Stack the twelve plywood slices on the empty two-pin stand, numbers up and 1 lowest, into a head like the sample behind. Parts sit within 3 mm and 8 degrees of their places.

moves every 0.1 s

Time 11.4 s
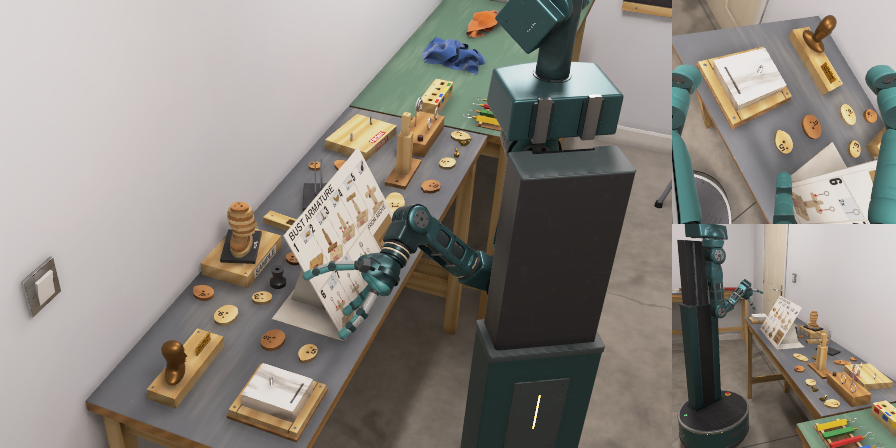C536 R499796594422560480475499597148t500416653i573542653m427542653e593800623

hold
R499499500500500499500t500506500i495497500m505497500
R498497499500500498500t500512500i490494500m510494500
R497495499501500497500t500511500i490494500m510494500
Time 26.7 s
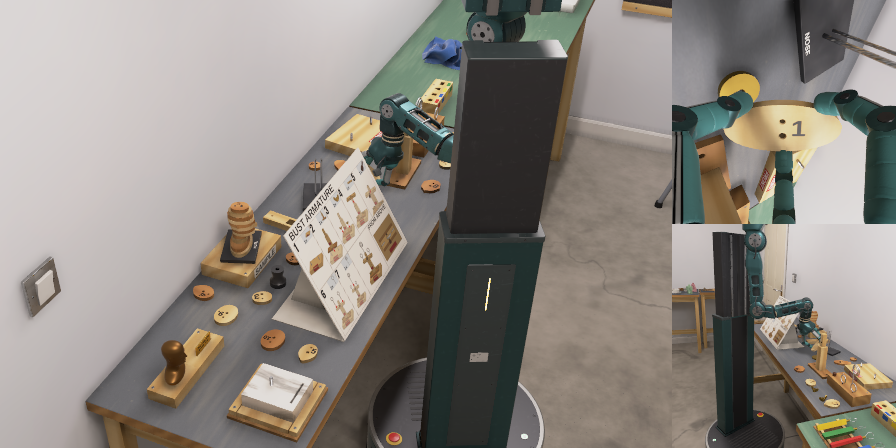C536 R519825773451579536451440564064t500460652i534519651m463521652e587779720

R481482497483527513500i488498498
R479479496482527511500t499507498i488498498
R478476495481527509500i488499498
R477474494480527507500i488499497
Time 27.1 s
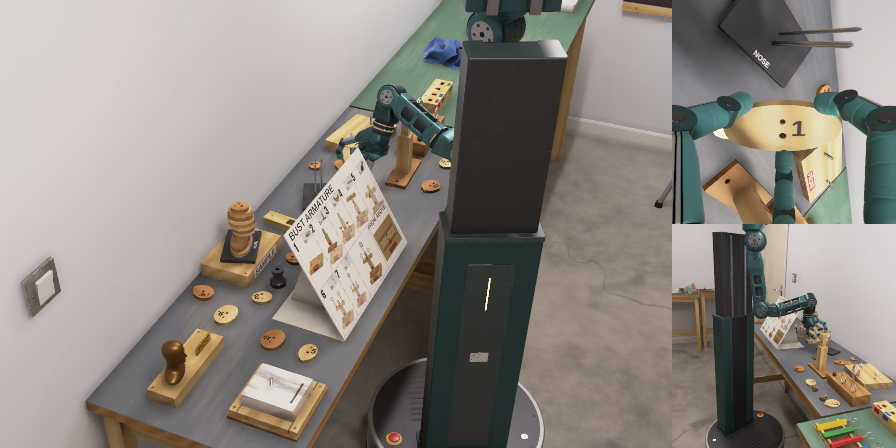C536 R510817772452580535490455589064t500460652i534519652m464521652e583779724

R475473493479527504500i488499497
R472473494478526500500i488499497
R469475497478525495500i488499498
R467481501478524489500i488499498
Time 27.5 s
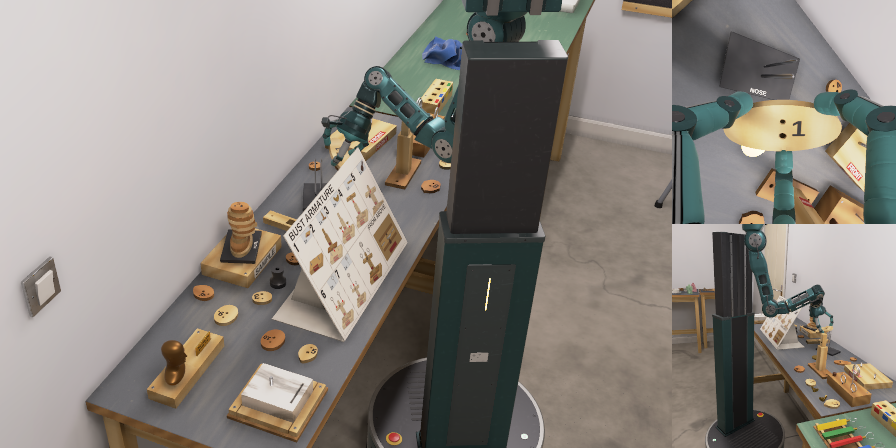C536 R499806769463590525525484595064t500460652i534519652m463521652e572776732

R467488504479521484500i488499498
R471497506482517481500i488499498m515491496
R477505508485512481500i488499498m515491496
R485510507489507485500t499507499i488499498m515491496
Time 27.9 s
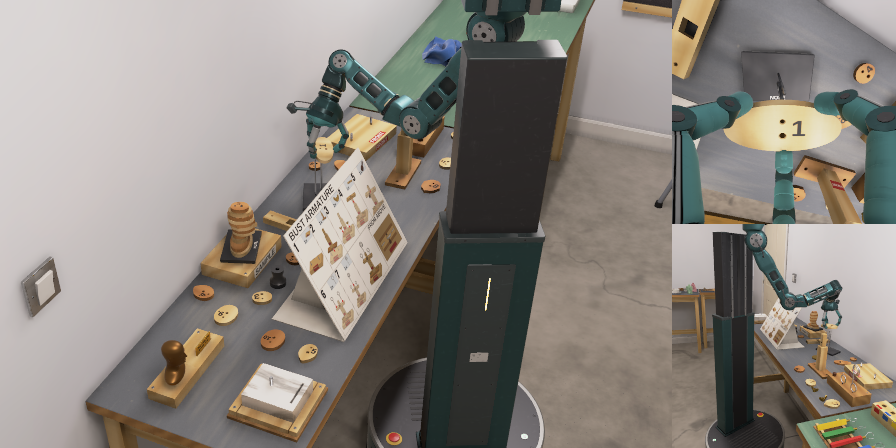C536 R488805771492599506547498588064t500460652i534520652m464521652e552765745

R492511504493504490500i488500498m515491496
R498507501497502495500i488500498m515490496
R500502500i488500498m515490496
Ri488500498m515490496
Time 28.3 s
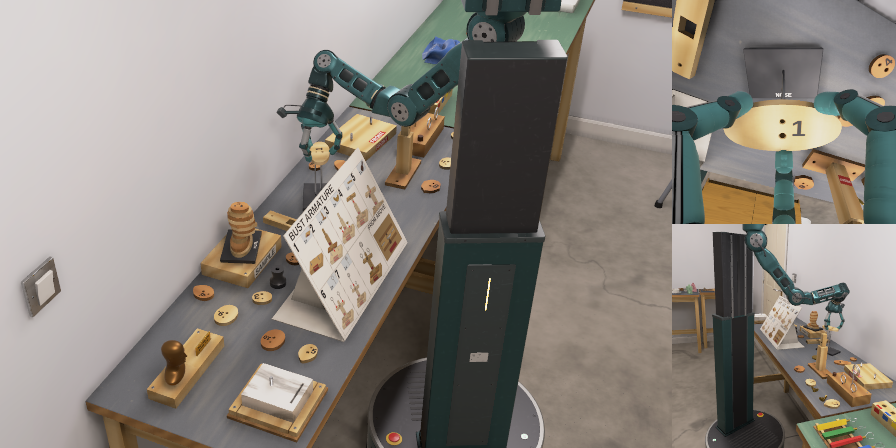C536 R486808771502600500550499587064t500460652i534520652m464521652e547760749

Ri488500498m515490496
R500501501i488500498m515490496
R498505501500500501500i488500498m515490496
R497508501i488500498m515490496
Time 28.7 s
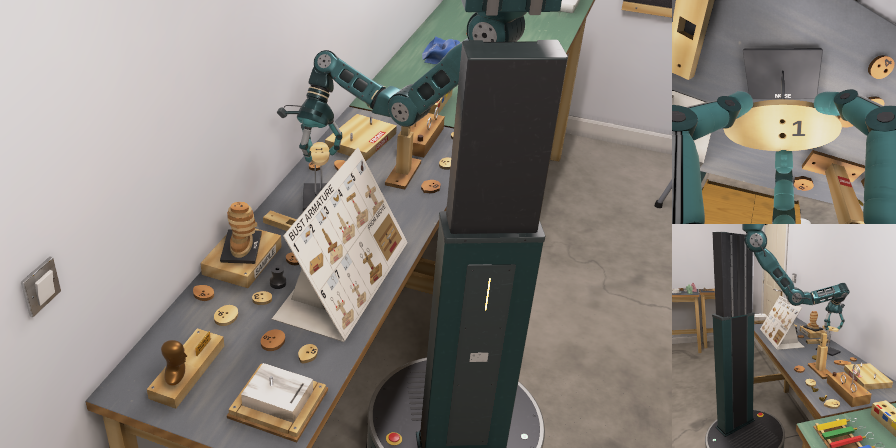C536 R486808772501600500550500587064t500460652i534520652m464521652e547760749

R498509500500500501500i488500498m515490496
R499509500i488500498m515490496
R500511500i488500498m515490496
R500513500i488500497m515490496
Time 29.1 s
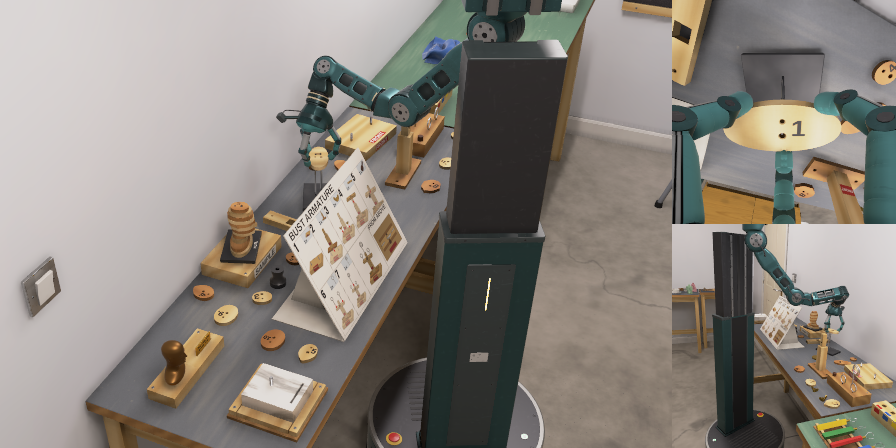C536 R485813772500600500550500587064t500460652i534519652m463521652e547761749

R500522500i488500497m515490496
R500531500i488500497m515490496
R500538500i488501498m515490496
R500538500i488501498m515490496
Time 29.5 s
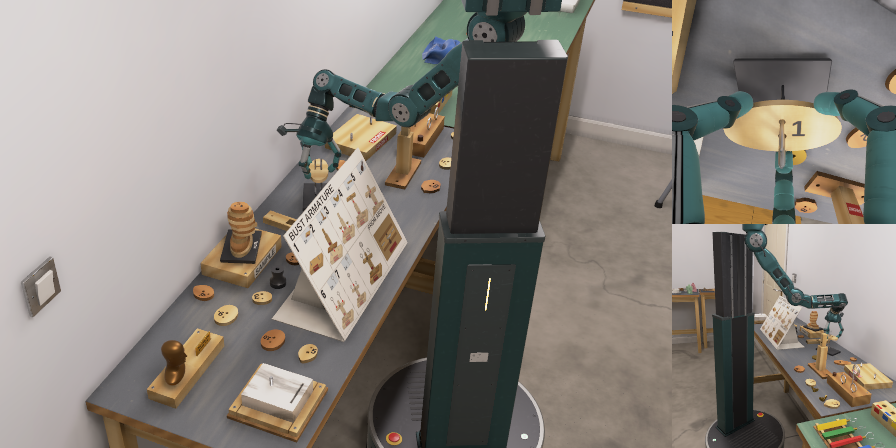C536 R485824772500600500550500587064t500460652i534519651m463521652e547761749

R500534500i488501498m515490496
R499528500i488500498m515490496
R500518500i488500498m515490496
R500510500t500505499i492499499m511493498
